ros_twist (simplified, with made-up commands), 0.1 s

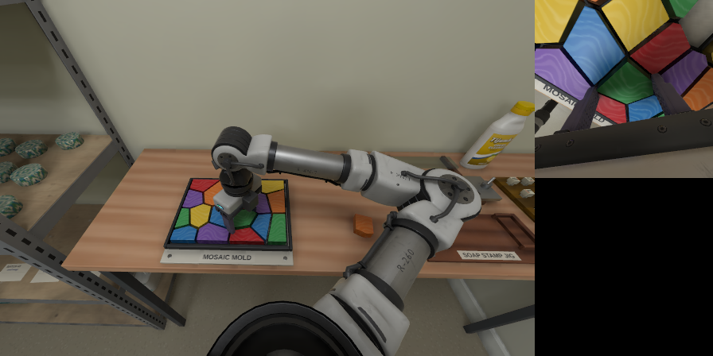R 544 138 43, 0 1 -100, 90 -44 0, 74. Base. Camera 249 15 503, 69 13 -71, 19 -98 0

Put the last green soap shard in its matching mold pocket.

twist: {linear: {x: 0.000, y: 0.000, z: 0.000}, angular: {x: 0.00, y: 0.00, z: 0.00}}
gripper: {position: 0.089}
cmd_vel: {linear: {x: 0.000, y: 0.000}, angular: {z: 0.00}}
